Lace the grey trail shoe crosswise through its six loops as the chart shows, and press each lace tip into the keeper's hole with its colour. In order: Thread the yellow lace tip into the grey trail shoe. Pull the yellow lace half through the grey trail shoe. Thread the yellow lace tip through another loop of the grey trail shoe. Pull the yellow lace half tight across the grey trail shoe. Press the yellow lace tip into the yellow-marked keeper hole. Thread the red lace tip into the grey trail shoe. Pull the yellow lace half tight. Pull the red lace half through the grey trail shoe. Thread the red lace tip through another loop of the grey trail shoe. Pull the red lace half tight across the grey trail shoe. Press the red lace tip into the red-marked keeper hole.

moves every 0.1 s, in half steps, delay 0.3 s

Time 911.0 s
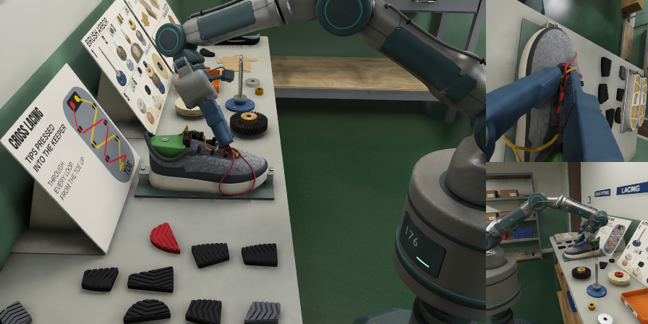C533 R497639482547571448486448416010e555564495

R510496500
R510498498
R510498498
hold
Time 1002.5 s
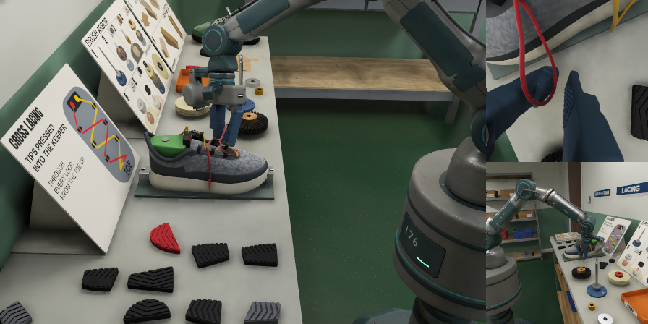C533 R492656505500593463423524560013e569548501

R501418486518464506500
R503416470523452507500
R503418463527450509500
R500430451525452510500
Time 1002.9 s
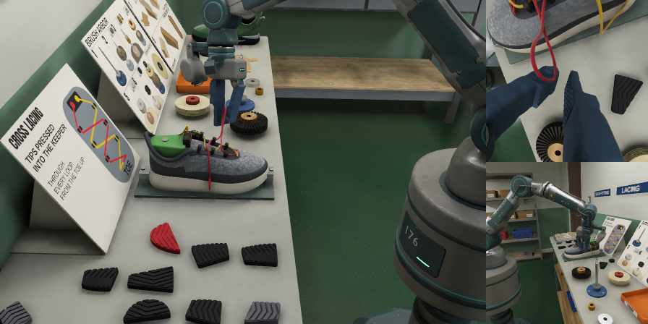C533 R492640509502595468417519552013e573543500

R500448436522458507500
R499466419520460507500
R497476409520460507500
R498484428515470506500
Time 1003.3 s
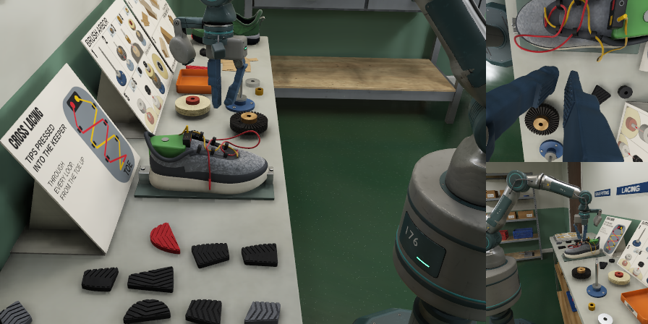C533 R492625500503599487402506520013e579535489

R501492464
R502496494502498500500
R502498502500500500500
hold
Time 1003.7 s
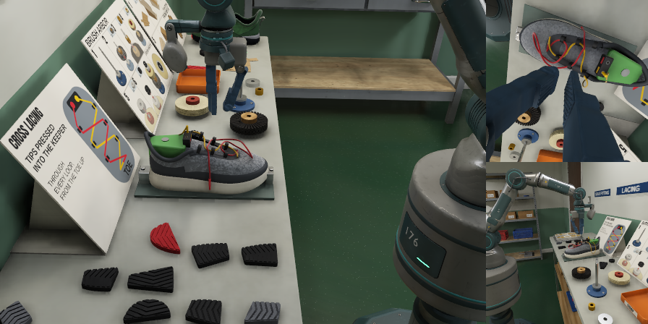C533 R491621484500600500400500496013e583531478

hold
R504496498
hold
hold
hold
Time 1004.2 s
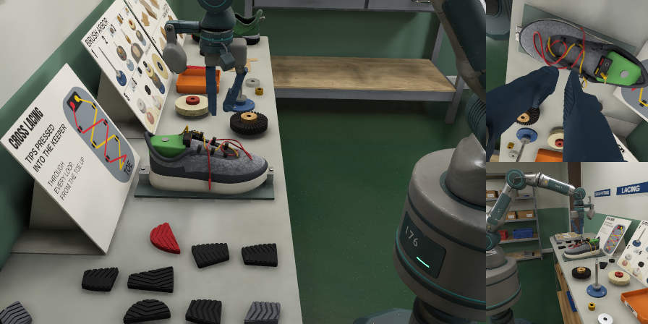C533 R491621484500600500400500496013e583531478

hold
R499514464498502508500
R494528428498504514500
R494534412498506516500
R493534420498506516500
R494538438496504514500
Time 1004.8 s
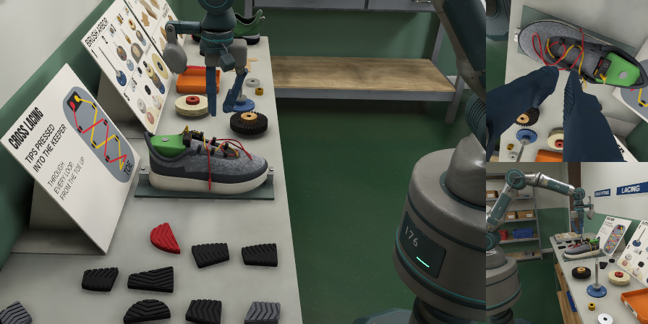C533 R491621483499600500400499496013e584531477

R498544456496504512500
R498552478498504510500
R500556492498502508500
R500558498498502508500
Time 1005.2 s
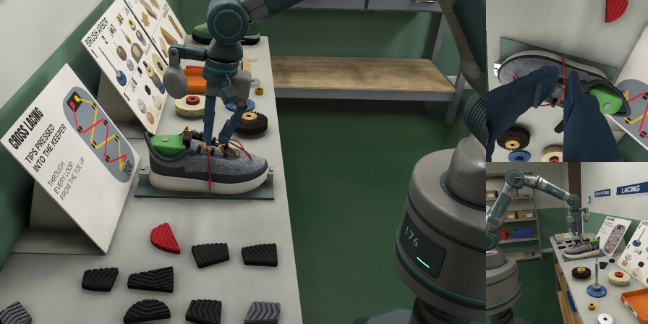C533 R489630465487599498401487501013e585530471

R500554502498502508500
R502532500
hold
hold
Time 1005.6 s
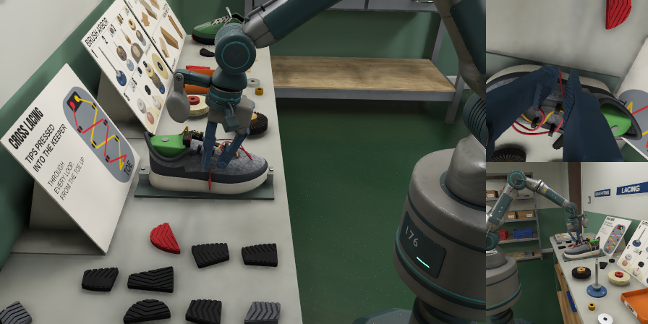C533 R488643462481598497402481504013e583531470

hold
R498506500494504492500
R492514502489508484500
R490518502489508485500
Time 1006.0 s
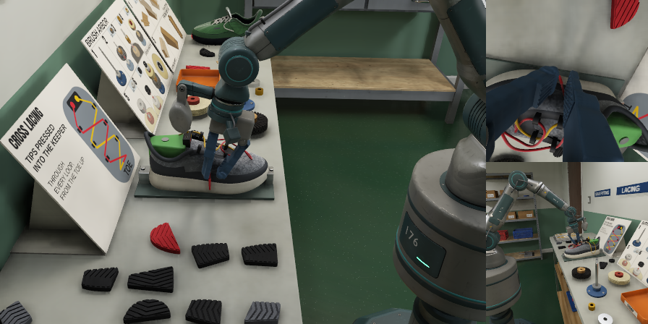C533 R488647462479598497402479504013e582532470

R494516502491506491500
R500512502
R502510502
R502504500
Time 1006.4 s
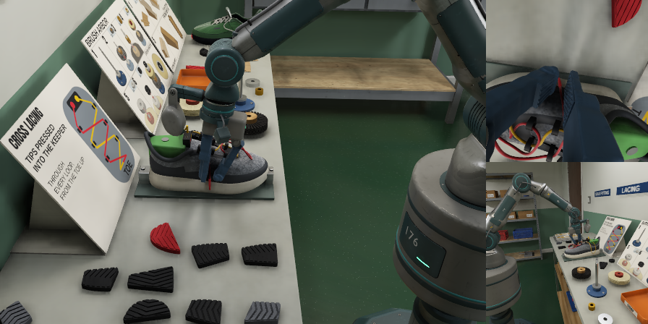C533 R487650462487599492401488509013e576536471

hold
R502500500
hold
hold
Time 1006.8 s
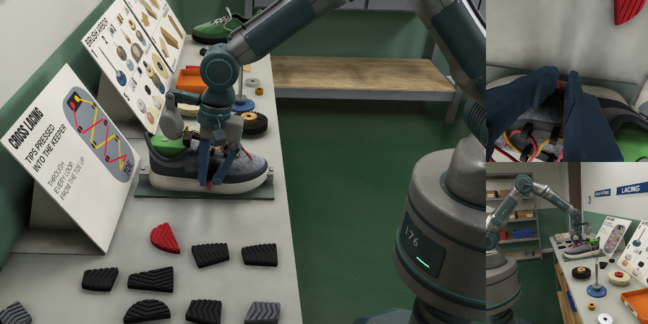C533 R486653463489599490401490511013e574538472

hold
hold
R502500502
hold
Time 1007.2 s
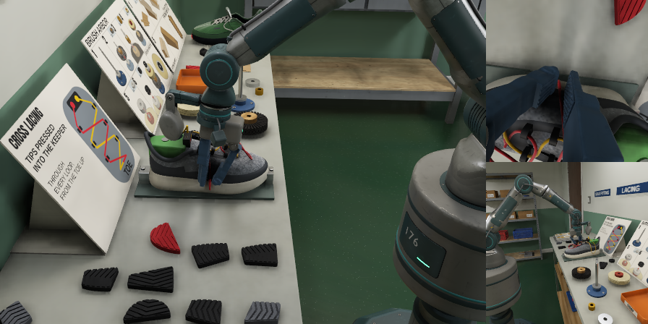C533 R486653463489599490401490511013e574538472

hold
hold
R504500504
hold
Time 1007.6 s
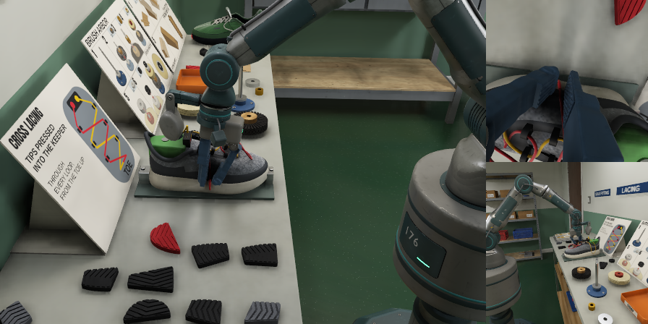C533 R486653463489599490401490511013e574538472

hold
R502498504500500500488
hold
hold
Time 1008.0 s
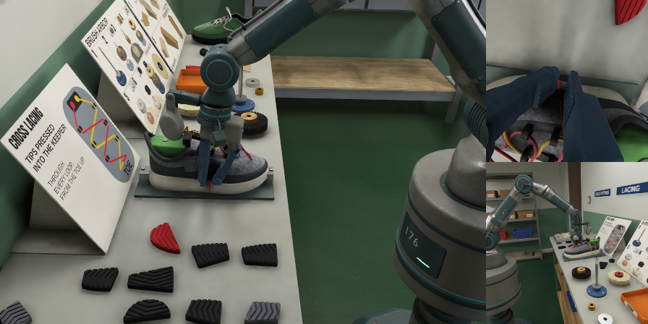C533 R487653463489599490401490511012e574538472

hold
R499496506
hold
hold
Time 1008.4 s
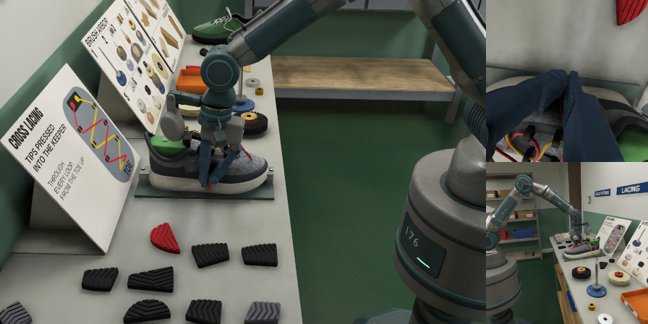C533 R487653463489599490401490512000e574538472

hold
hold
hold
hold
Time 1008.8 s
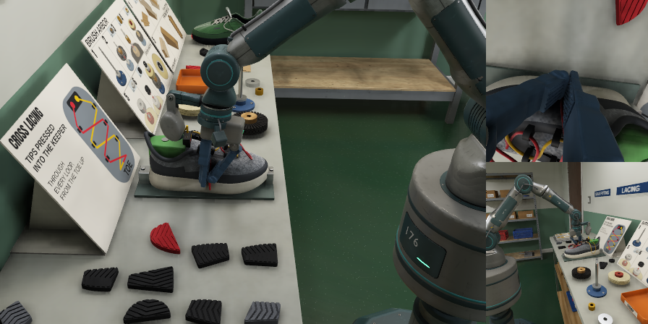C533 R487653463489599490401490511000e574538472

R500494498
R499488490
R500480482
R500474478
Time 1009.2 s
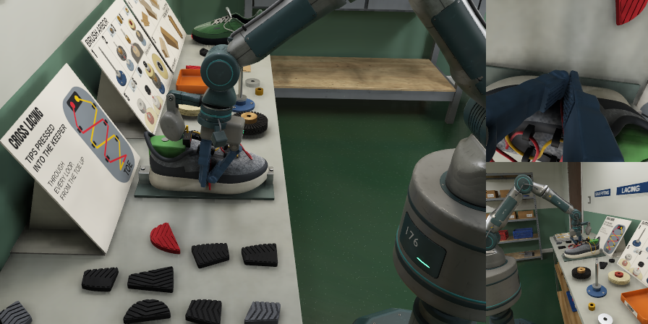C533 R487653463489599490401490511000e574538472

R500472480
R498472482
R501482488
hold
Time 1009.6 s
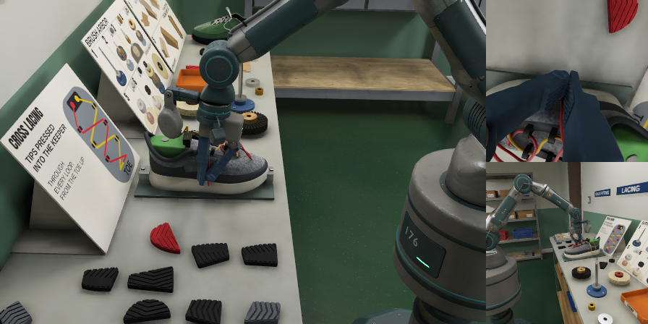C533 R486650460489599490401490511000e575537471

hold
hold
hold
hold
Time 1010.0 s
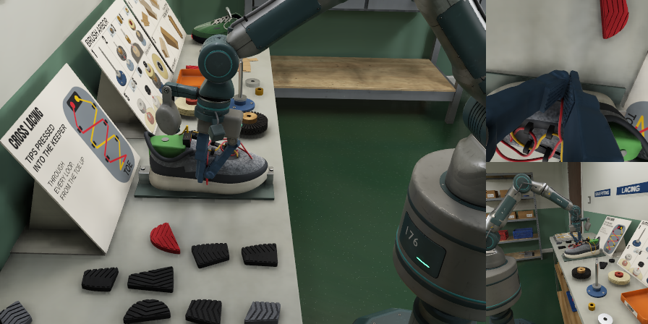C533 R486647457489599490401490511000e576536470

R502496500
hold
hold
hold
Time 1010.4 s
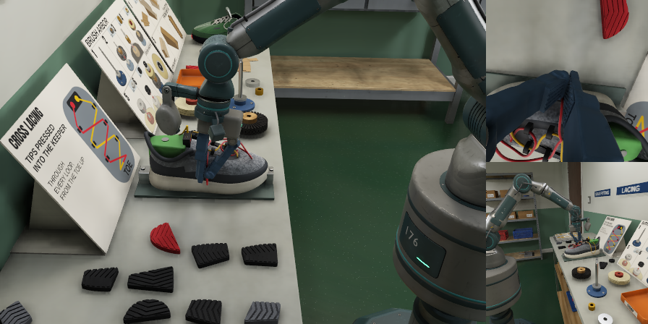C533 R486647457489599490401490511000e576536470

hold
R499478494504498498500
R495460488508496497500
R493450487510496497500
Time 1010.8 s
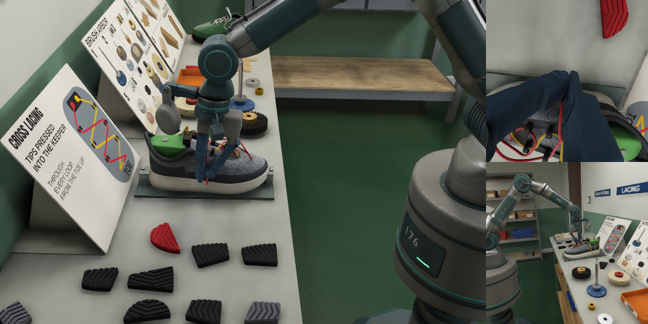C533 R486647457489599490401490511000e576536470

R493452489510496495500
R493452489508496495500
R493452490508496495500
R496448496508496495500
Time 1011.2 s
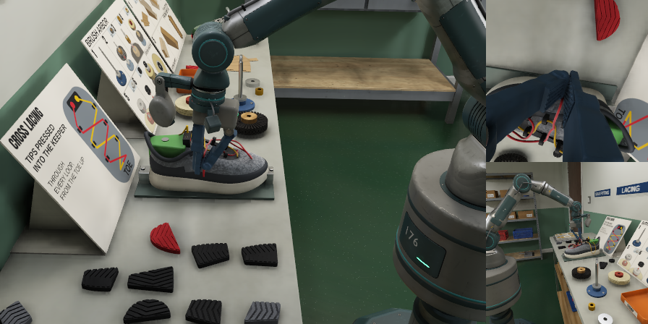C533 R484639455491599495401491508000e577536468

R496448500508498496500
R498448504508498496500
R498448506508496496500
R498446508508496496500
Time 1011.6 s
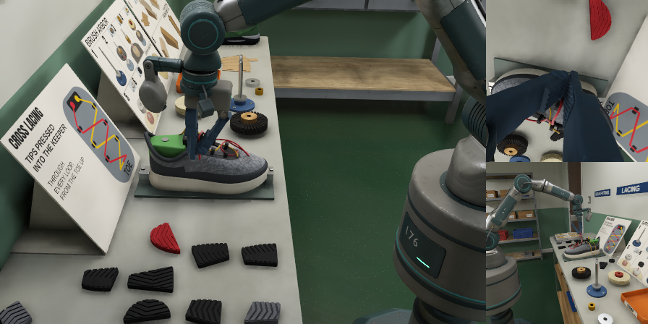C533 R483628454495600501400495504000e577536466

R498446510508496496500
R500446510508496496500
R500450510506496496500
R502468504504498498500
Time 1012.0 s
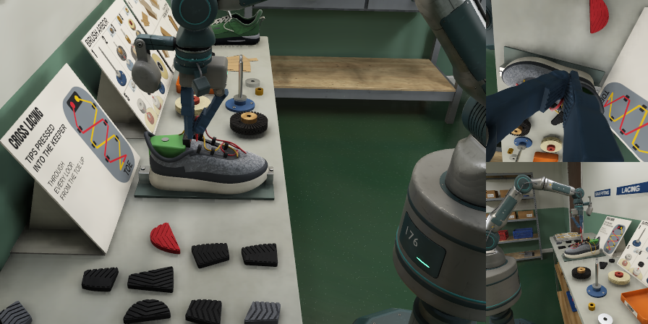C533 R482617456498600506400498502000e576537465

R502488502
hold
hold
hold
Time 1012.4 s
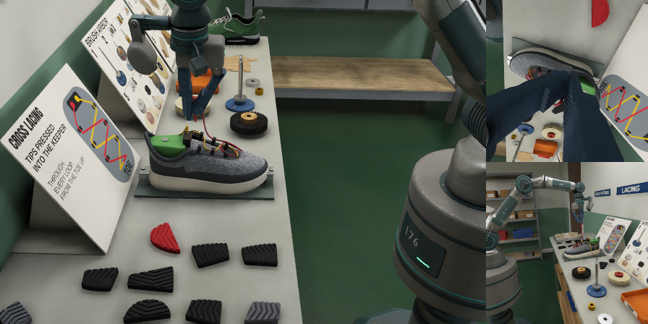C533 R481610457500600510400500499000e575537465

R502484506
R500472512
R498466516
R498468516
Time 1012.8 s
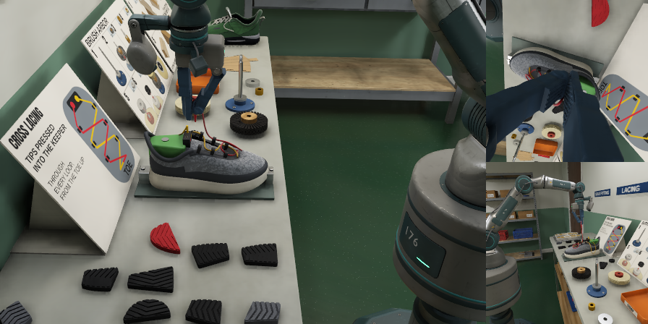C533 R481609457500599510400500499000e575537465

R498468516
R498468514
R498468516
R500472514
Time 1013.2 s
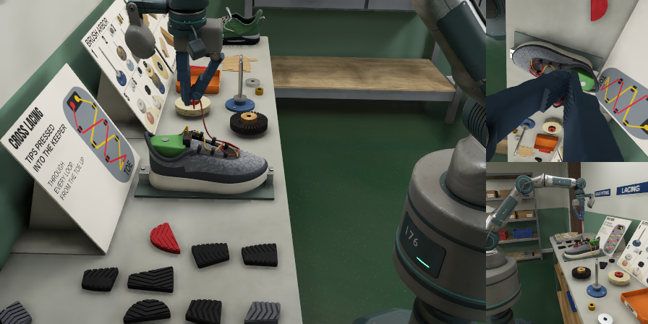C533 R480603461500599510400500499000e575538466

R502482508
R502492502
hold
hold
